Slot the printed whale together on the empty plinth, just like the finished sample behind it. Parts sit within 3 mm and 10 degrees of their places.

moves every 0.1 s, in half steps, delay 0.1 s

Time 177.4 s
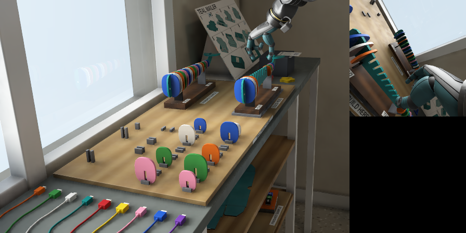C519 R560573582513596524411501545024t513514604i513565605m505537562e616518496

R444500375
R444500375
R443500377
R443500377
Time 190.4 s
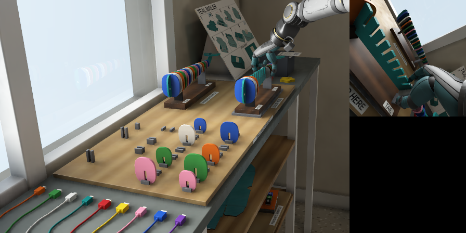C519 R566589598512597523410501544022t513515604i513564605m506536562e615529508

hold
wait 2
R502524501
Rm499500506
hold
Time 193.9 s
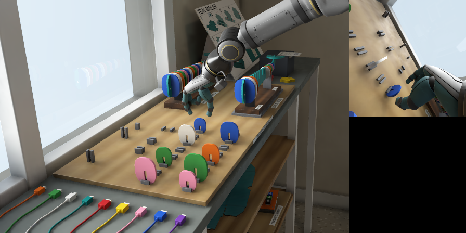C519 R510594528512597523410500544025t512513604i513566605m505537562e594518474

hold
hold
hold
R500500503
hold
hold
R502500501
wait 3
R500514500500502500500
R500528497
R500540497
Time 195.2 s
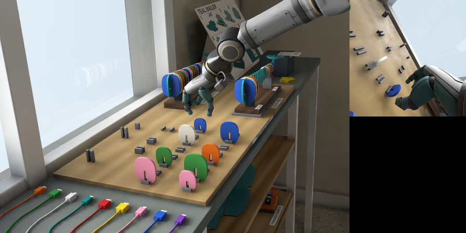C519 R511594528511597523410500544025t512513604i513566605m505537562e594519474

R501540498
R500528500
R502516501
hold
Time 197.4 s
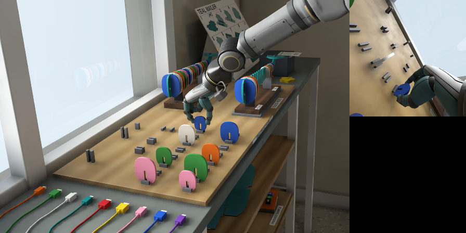C519 R511599528512597523410500544017t512519604i513559605m505537555e592520474

R559412572
R568408582
R573408585502500501500
R574408588
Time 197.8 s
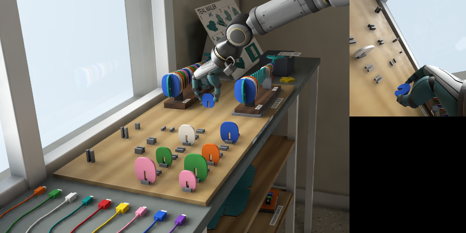C519 R518585538512597523410500544017t512519604i512560605m505537553e600515477

R577420594
R582436597
R587460604
R591480609
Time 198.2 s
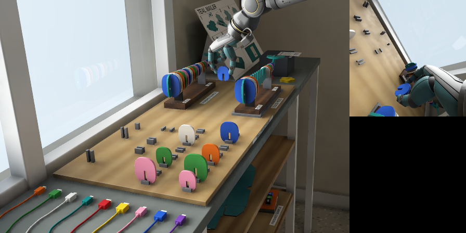C519 R531572553511596524410499544017t512519604i512560605m505537553e608513481

R592492610
R594498611
R596500612
R594500611
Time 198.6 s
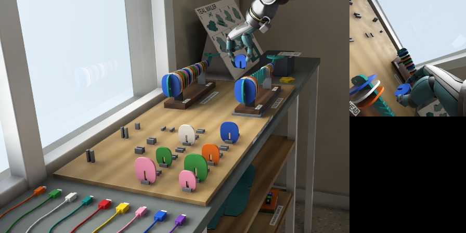C519 R545569570511597524410500544017t512519604i512560605m505537553e611515488

R591506609
R584512601
R562526574
R539536547
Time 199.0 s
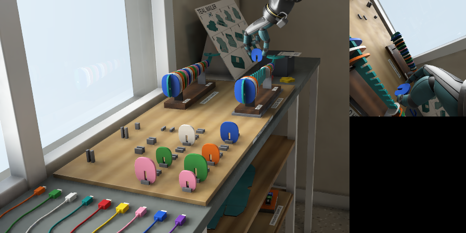C519 R560570588511597523410500544017t512519604i512560605m505537553e614520498

R519530522
R507518508
hold
hold
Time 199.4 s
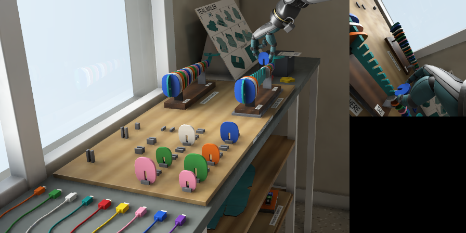C519 R565575594511597524410500544017t512519604i512560605m505537553e616523502

hold
hold
R500500500
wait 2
R497508500
R496516499498500499500
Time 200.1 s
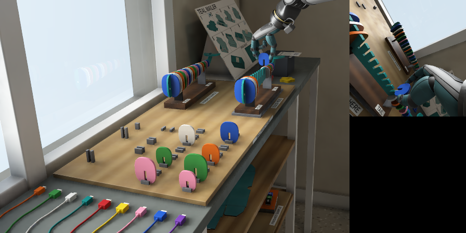C519 R565575594511596524410499544017t512519604i512560605m505537553e616523502

R496522499
R497522500
R500516500
R500510500
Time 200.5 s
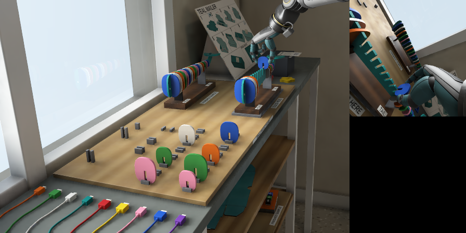C519 R564578594512597523410500544017t512519604i512559605m505537553e615524503

hold
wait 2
R500508500
hold
hold
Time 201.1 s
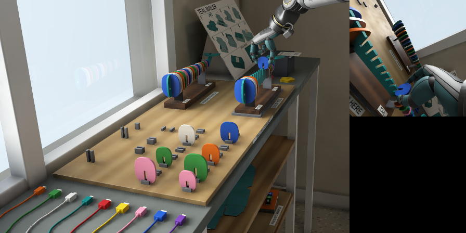C519 R564579594512597524410500544017t511519604i512560605m505537553e615524503

hold
R500504500
R500500500t501512497i502487497
Rt501504499i501496499
Rt500499500i500501500
Rt500499500i500501500
Rt500498500i500502500
Rt500498500i500502500
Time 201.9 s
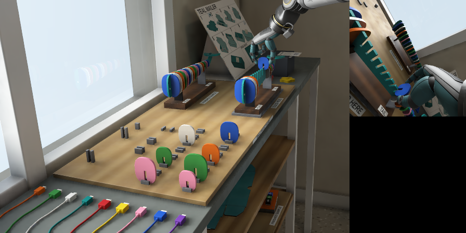C519 R564579594512597523410500544020t511517604i512561605m505537553e615524503

Rt500497500i500503500
Rm500500501
Rt501498500m500499505
Rm500499506
Rm500499506
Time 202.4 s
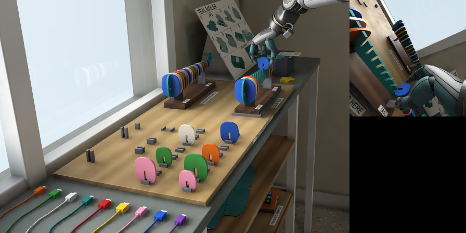C519 R564579594512597523410500544024t512514604i512565605m505537556e615524503

R499504502m500500505
R500508500
R500508500
R498506499
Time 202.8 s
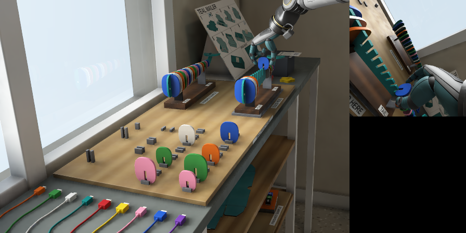C519 R564580594512597523410500544024t512514604i512565605m505536562e615524503

R498506499
R498512499
R500520500
R500526500
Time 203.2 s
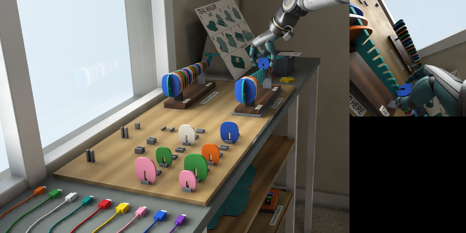C519 R564581594512597523410500544024t512514604i512565605m505536561e615524503

R500532500m500500502
R502536501m500501503
R502542501497500500500
R502546501
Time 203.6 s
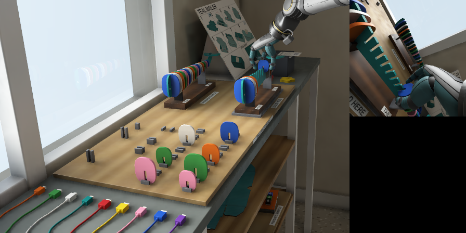C519 R564583594511596524410499544024t512514604i512565605m505536559e615524503

R502538501m500501504
R502528501m500501505
hold
Rm500501505
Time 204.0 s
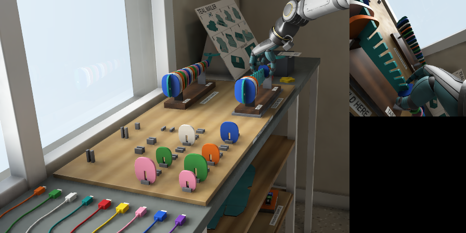C519 R564587594511597523410499544025t512514604i512565605m505537559e616525504

Rm500500506
hold
Rm500500506
R502514501m500500506
R502520501m499500507
R502528501
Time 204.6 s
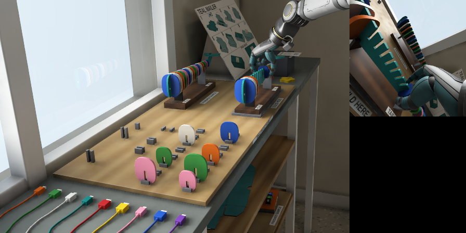C519 R564587593511597523410499544024t512514604i512565605m506537561e616525504

R502532501
R502534501
hold
R502528501m500501506
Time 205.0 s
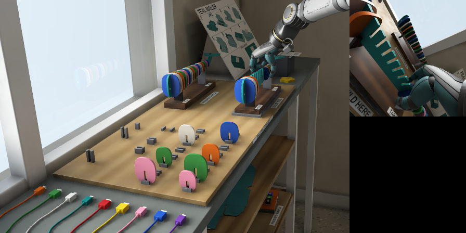C519 R564589594511597524410499544024t512514604i512565605m505536562e616525505

hold
hold
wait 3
R502504501
R502480501m501502508
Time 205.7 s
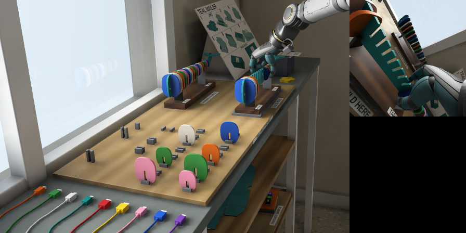C519 R564589594510596524410499544024t512514604i512565605m505536561e616525505

R500442500
R496410495t500498500i500502500
R483406462m500500498
R469426429m499499495
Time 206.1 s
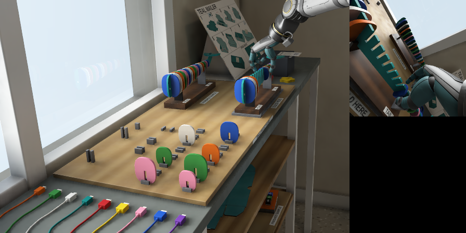C519 R564583593511597523410500544025t512514604i512565605m506537568e616524503

R452456398t501499500m499499495
R445480383
R443492377
R441498375m500500499
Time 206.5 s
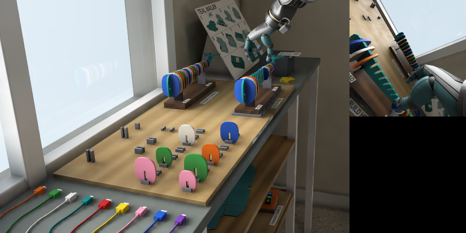C519 R558573580511597523410500544027t513512604i512567605m505536563e615516493

R441500373
R441500373
R441500373
R440502374
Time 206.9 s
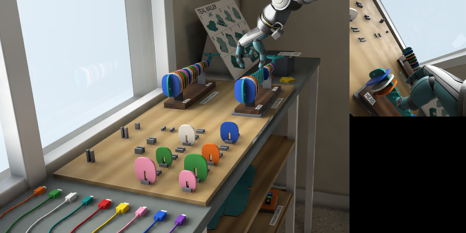C519 R549573559511597523410500544027t513512604i512567605m505536562e616510480

R441506375
R441510375
R441514375
R440516374
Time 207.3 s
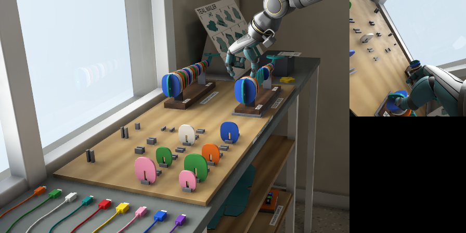C519 R539574539511597523410500544027t513512604i512567605m505536562e618508471

R441518375
R441518375500500500500
R441518375
R441518375
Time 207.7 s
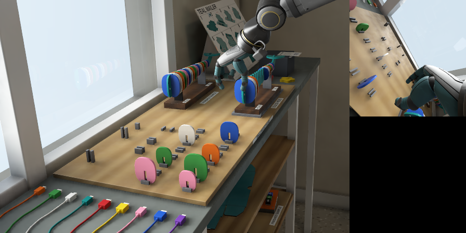C519 R530576518511597523410500544027t513512604i512567605m505536562e617507467

R441520375
R441520375
R440518377
R441518375
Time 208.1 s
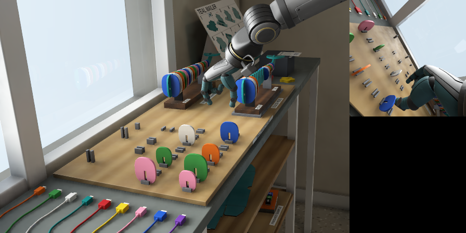C519 R521579498511597523410500544027t513512604i512567605m505536562e613508465

R440518377
R441520375
R443520377
R443520377e433534479
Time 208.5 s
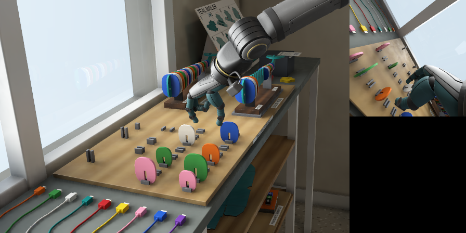C519 R511582477511597523410500544027t513512604i512567605m505536562e604511462

R445528383
R452538398
R465546426
R481546456
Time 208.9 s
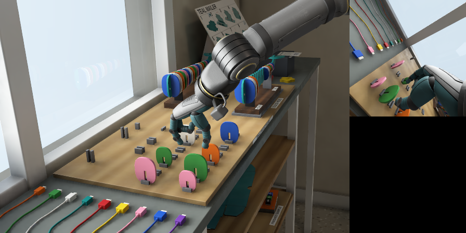C519 R502587458511597523410500544027t513512604i512567605m505536562e594517458

R490534480
hold
hold
R502502501
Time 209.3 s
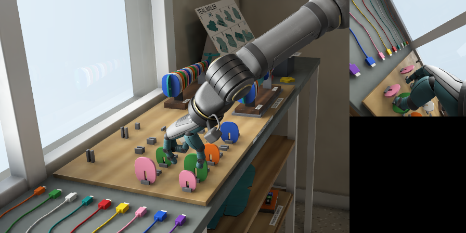C519 R500593452511597523410500544027t513512604i512567605m505536562e589520456

hold
hold
hold
R500514500
R500530497500500497500
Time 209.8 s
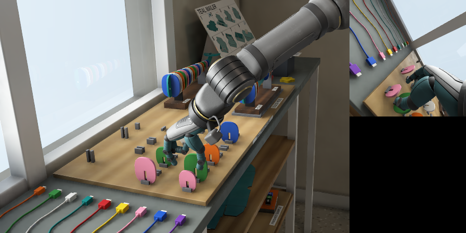C519 R500593452511597523410500544027t513512604i512567605m505536562e589520456

R500540497
R500540500
R502528501
hold
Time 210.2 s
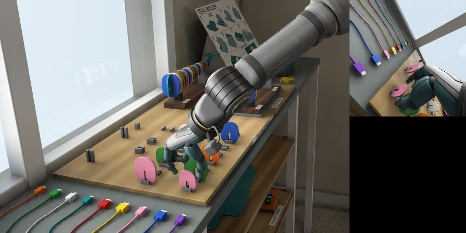C519 R499599451512596523410501544027t513512604i512567605m505536562e587522455

R500506503
Rt500503500i501497500
R500500503t500505500i501495500
Ri500495500
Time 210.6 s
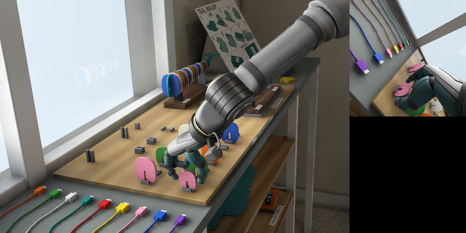C519 R500601451512596523410501544026t513512604i512566605m505536562e586523455

Rt500504500i500495500
Rt500501500i500498500
Rt500505499i501494499
Rt500512498i501488498m500500497
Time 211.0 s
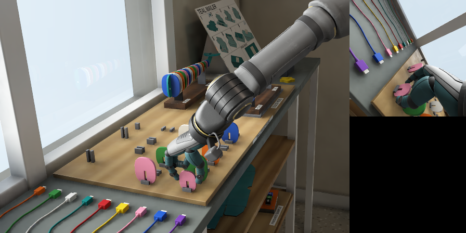C519 R500601451512596523410501544021t513516604i513562605m505536562e586523455

Rt501517496i502483496
hold
Rt502518496i502483495m500500497
hold
